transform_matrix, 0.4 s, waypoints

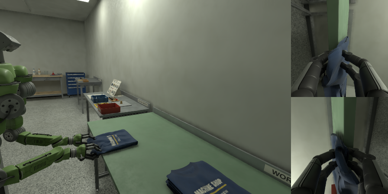R 500 -87 833, 99 0 -16, -16 0 -99, 3, tips 18 -2 146, 18 17 143, -18 18 143, -18 -2 145. L 495 95 827, 98 1 -18, 18 0 98, 5, tips 18 9 148, 18 -12 149, -18 -29 146, -18 8 147. Base. Camera 301 -1071 1435, 48 85 -22, 87 -49 3
right matrix: -0.004 -0.156 0.988 0.500 -1.000 0.002 -0.004 -0.087 -0.001 -0.988 -0.156 0.833; gripper: 0.003; thumb: 0.018 -0.002 0.146; index: 0.018 0.017 0.143; middle: -0.018 0.018 0.143; ring: -0.018 -0.002 0.145
left matrix: -0.006 0.178 0.984 0.495 1.000 0.001 0.006 0.095 0.000 0.984 -0.178 0.827; gripper: 0.005; thumb: 0.018 0.009 0.148; index: 0.018 -0.012 0.149; middle: -0.018 -0.029 0.146; ring: -0.018 0.008 0.147
base: 0.000 0.000 0.000

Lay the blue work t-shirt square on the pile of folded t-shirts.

right matrix: -0.005 -0.173 0.985 0.498 -1.000 0.001 -0.005 -0.088 0.000 -0.985 -0.173 0.826; gripper: 0.000; thumb: 0.018 0.032 0.120; index: 0.018 -0.021 0.119; middle: -0.018 -0.021 0.119; ring: -0.018 0.041 0.107
left matrix: -0.002 0.172 0.985 0.499 1.000 -0.003 0.002 0.095 0.003 0.985 -0.172 0.827; gripper: 0.001; thumb: 0.018 -0.028 0.121; index: 0.018 0.041 0.105; middle: -0.018 0.018 0.122; ring: -0.018 -0.040 0.107
